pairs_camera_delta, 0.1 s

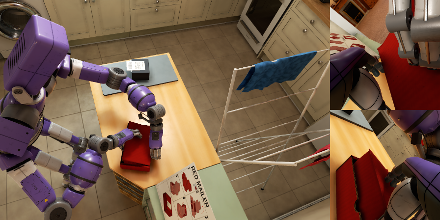R -179 161 1142, 21 50 84, 66 -71 25, 89, tips 16 -5 125, 21 99 125, 4 98 126, -13 99 122. L -55 202 1184, 3 53 85, 3 -85 53, 88, tips 15 5 124, 21 -98 126, 4 -99 125, -13 -99 122. Base. Camera 1986, 11 -50 -86

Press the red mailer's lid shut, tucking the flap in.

R: position x=+0 y=+1 z=+1 rotation rx=-0.5 ry=-0.5 rz=-0.3 grip=-15 thumb thumb_x=-6 thumb_y=+4 thumb_z=+0 index index_x=+2 index_y=-5 index_z=+1 ring ring_x=+0 ring_y=+0 ring_z=+0 | L: position x=+0 y=+0 z=+0 rotation rx=+0.0 ry=+0.1 rz=+0.1 grip=+1 thumb thumb_x=+0 thumb_y=+0 thumb_z=+0 index index_x=+0 index_y=-1 index_z=-1 ring ring_x=+0 ring_y=+0 ring_z=+0 | base forward=+0 left=+0 turn_left=+0.0
